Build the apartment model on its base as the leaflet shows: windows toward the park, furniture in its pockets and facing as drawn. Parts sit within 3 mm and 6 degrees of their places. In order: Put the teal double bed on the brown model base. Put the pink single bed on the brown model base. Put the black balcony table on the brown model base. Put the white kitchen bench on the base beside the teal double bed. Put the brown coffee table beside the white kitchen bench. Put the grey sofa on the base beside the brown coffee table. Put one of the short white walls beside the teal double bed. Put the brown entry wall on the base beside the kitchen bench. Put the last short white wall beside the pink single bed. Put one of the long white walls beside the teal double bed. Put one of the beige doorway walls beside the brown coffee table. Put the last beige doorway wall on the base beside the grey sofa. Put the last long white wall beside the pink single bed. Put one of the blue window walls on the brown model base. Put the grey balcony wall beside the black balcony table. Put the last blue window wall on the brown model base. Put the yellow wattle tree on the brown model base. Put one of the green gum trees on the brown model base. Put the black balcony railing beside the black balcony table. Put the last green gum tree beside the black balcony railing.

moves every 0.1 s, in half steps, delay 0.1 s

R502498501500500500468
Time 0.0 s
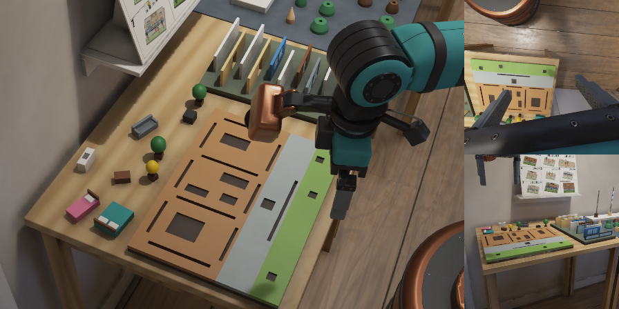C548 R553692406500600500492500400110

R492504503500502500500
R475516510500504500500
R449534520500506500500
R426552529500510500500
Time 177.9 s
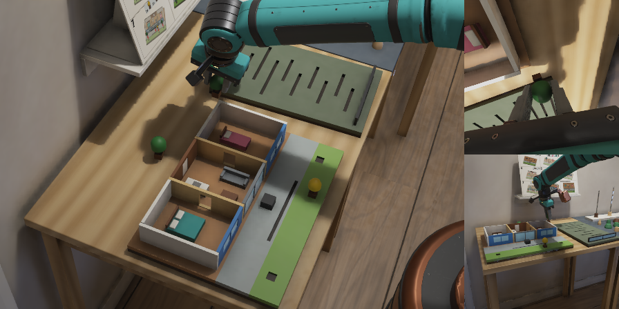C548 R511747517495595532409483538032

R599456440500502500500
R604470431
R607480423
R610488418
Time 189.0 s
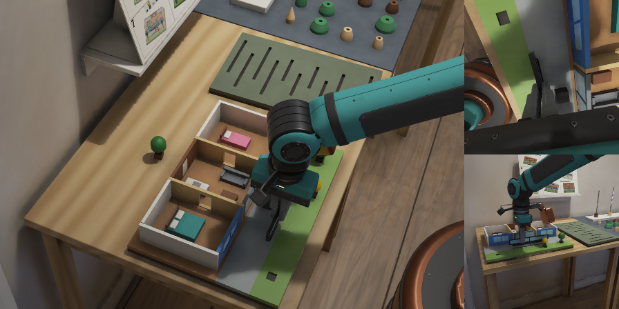C548 R539756437500600500408500539005

hold
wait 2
R500502500
R500508500
R502514501
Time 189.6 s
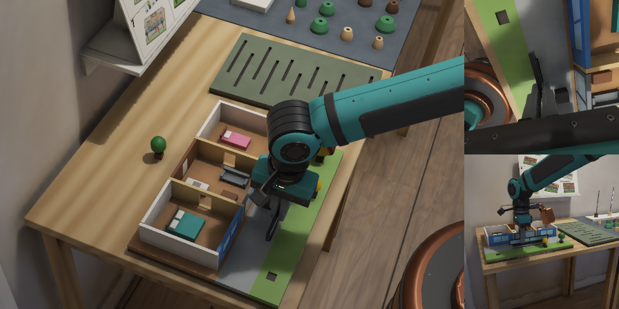C548 R539757437500600500408500539005

R502516501
R502518501
R500520500
hold
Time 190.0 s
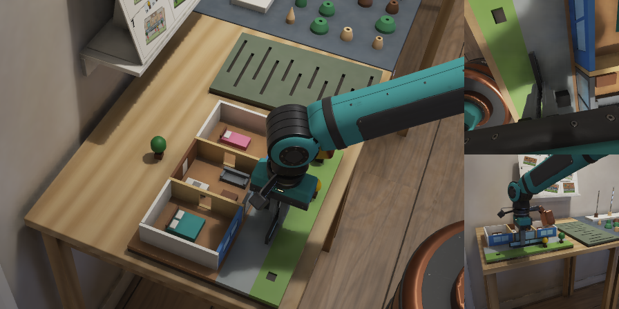C548 R539760437500600500408500539005

R503506500
R503500500
hold
hold
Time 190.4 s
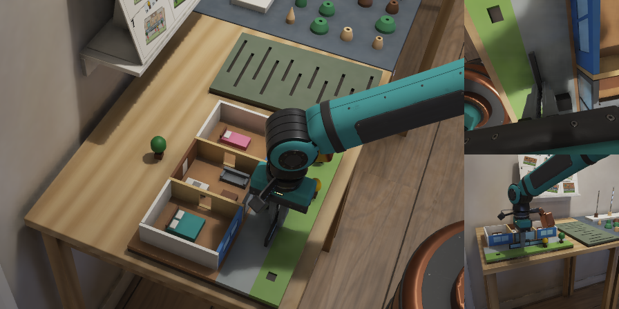C548 R539762437500600500408499539005

R503500500498500499514
R503500500498500499513
hold
hold
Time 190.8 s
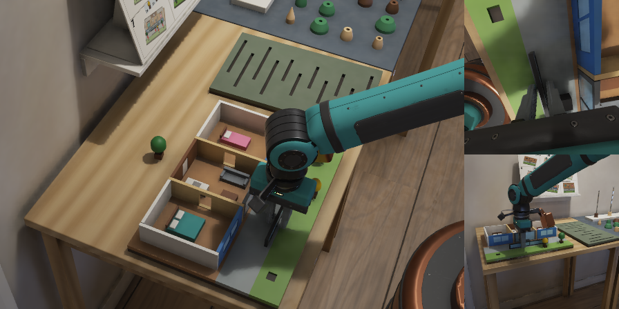C548 R539762437500600500408500539018

R502486501
R502468501
R496444505502502501500
R487424515506504502500
R470420535512510502500
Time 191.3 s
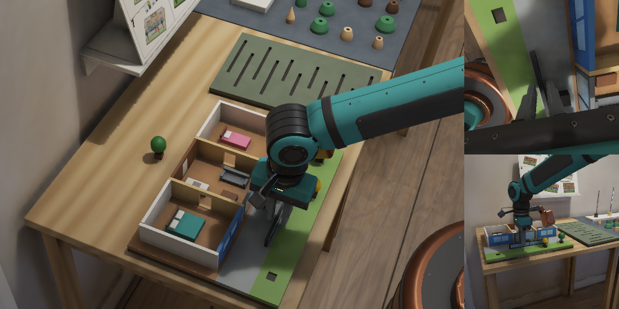C548 R539756438500600500408500539018

R448430561519516503500
R430444582526522501532
R420454594530526502500
R414462598531526500500
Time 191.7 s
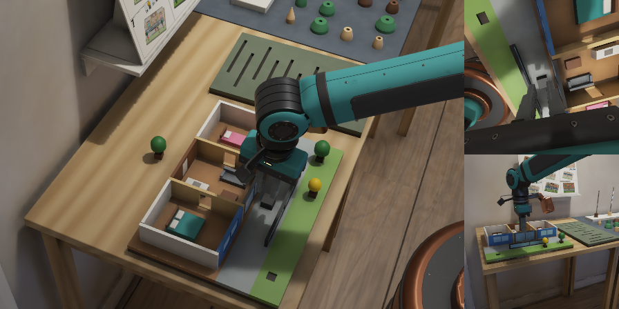C548 R530745448499599511412494547030

R410468597530524502500
R408478590526522501500
R410488578521518500500
R412498567516512500500
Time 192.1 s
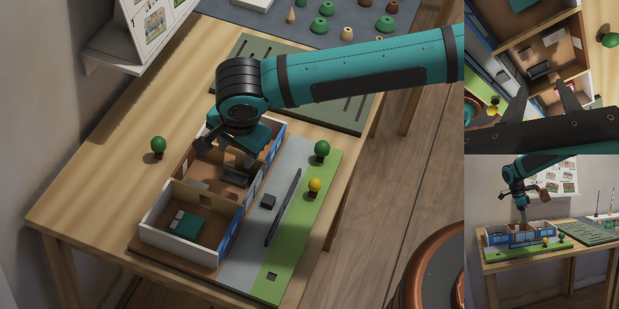C548 R514740463502596527419486558050

R409508557510508501500
R409516548
R407522544503502500500
R408524543
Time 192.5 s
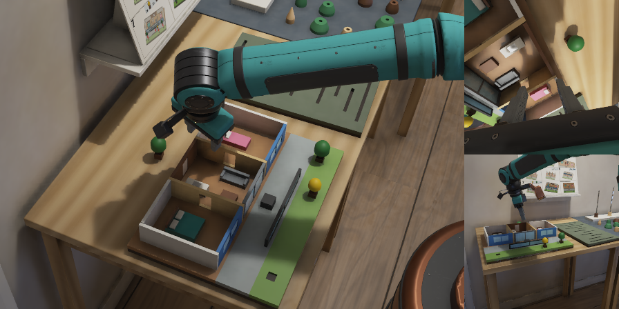C548 R496742473504595532422483561050

R410524541
R422524533
R442524524
R467520514
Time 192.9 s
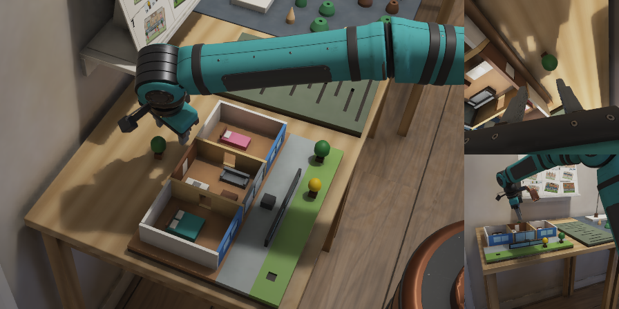C548 R484746479504595532422483561050

R486510507
hold
hold
hold
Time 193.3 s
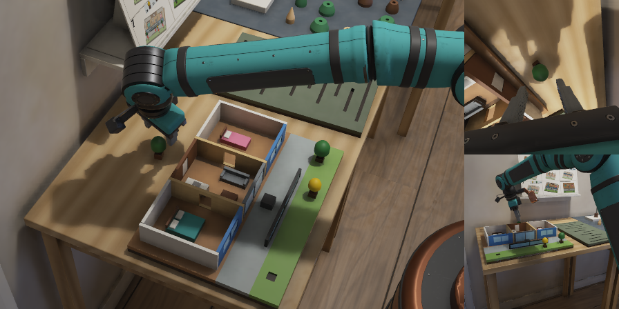C548 R481748480504595532422483560050

R500514503
R496532505
R495548506
R493554505
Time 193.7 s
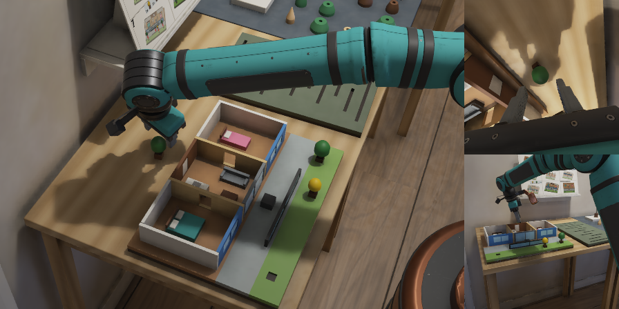C548 R480753481504595532422483560050

R496548505
R497538503
R497520503
hold
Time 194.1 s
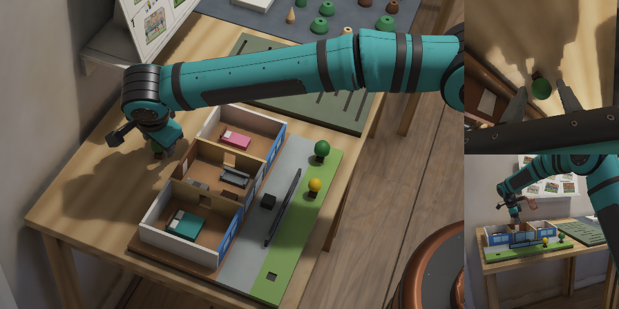C548 R479760482504595532422483560050

hold
R501498498500500500460
R501498498500500500460
R501498498500500500460
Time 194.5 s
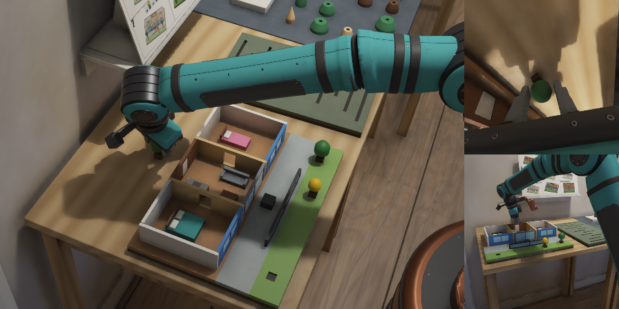C548 R479761482504595532422483560032

hold
R503496500
R504486498
R508472497
R514458493
R518452491
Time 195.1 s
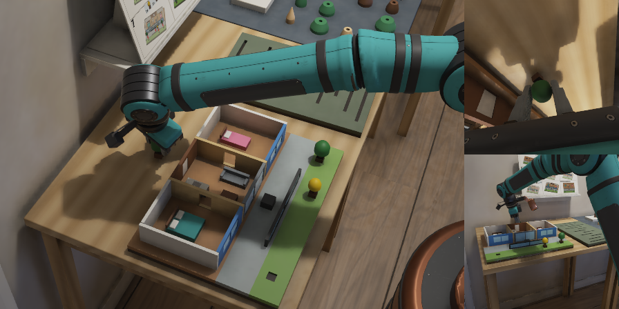C548 R479758481504595532422483560032

R518456491
R516464493
R511476496
hold
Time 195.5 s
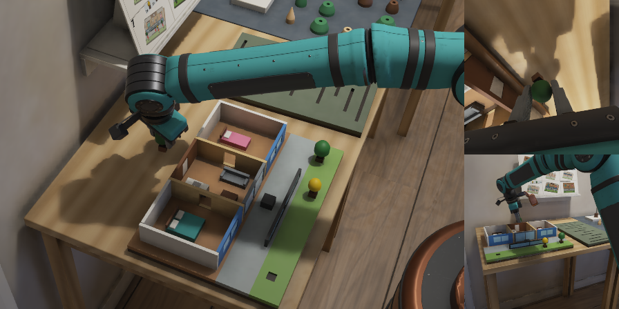C548 R482752480504595532422483560032

hold
hold
R511478496
R522456490
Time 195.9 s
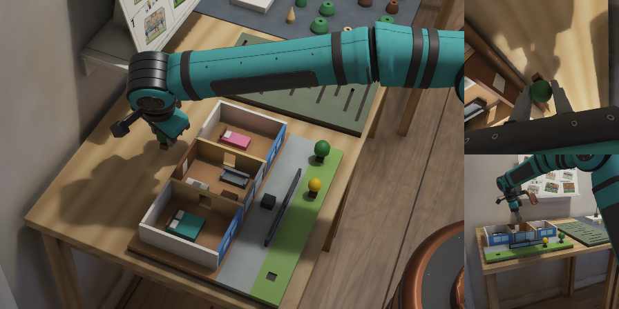C548 R483750480504595532422483560032

R538432477
R552422463
R563428441500502500500
R572446422499504502500
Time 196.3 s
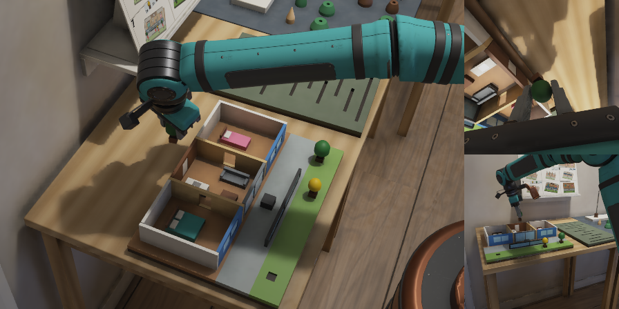C548 R490739475504595532422482561032

R577468403500506500500
R580482394498506499500
R579494389498508499500
R578502387
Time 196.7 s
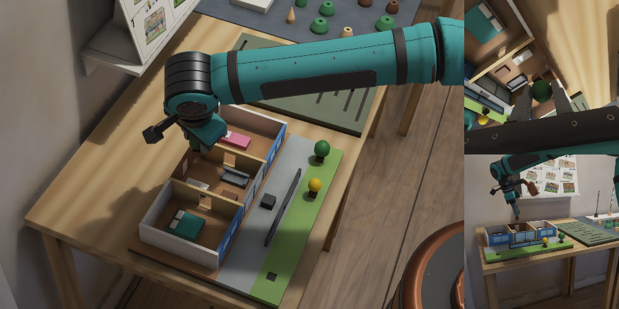C548 R503735458504595532425482563032

R576508386497508500500
R577510385498508499500
R576512383498508499500
R575512385498506499500
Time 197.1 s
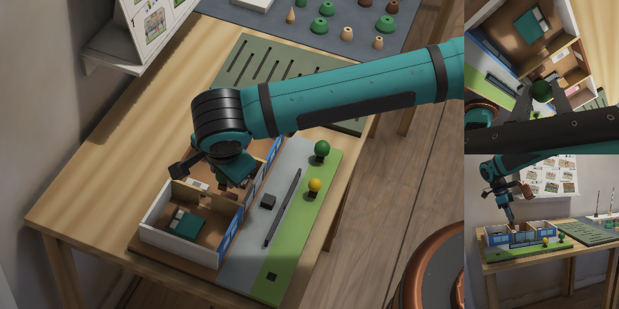C548 R517737436506595532428482567032

R575514385497506500500
R576516386497508500500
R574520392
R566526401498506499500
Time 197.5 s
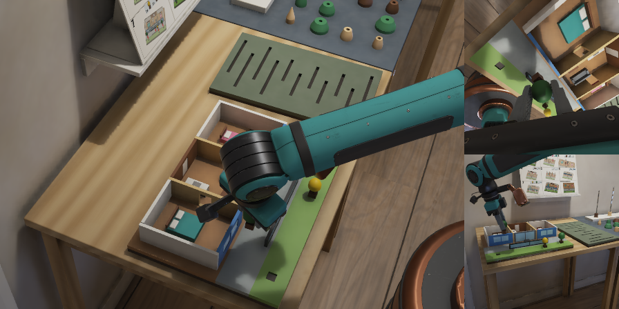C548 R528740419506595531431482570032

R552542424498506499500
R535558446
R520562470
R510552488
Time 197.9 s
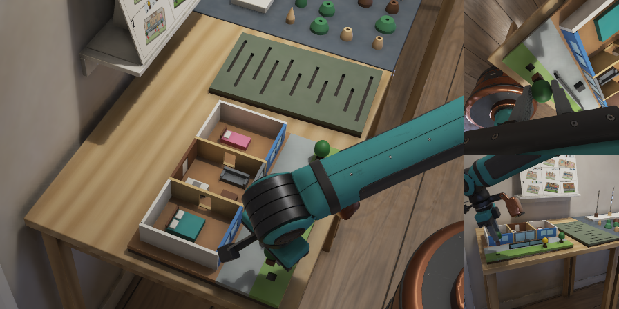C548 R535748409508595531432482571032

R504532498
hold
hold
hold
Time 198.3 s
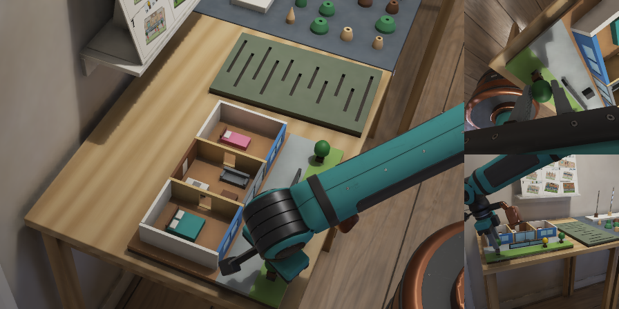C548 R536753408508595530432483572032

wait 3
R503496503
hold
hold
R503502503499502502500
R503508503496504502500
R503512503
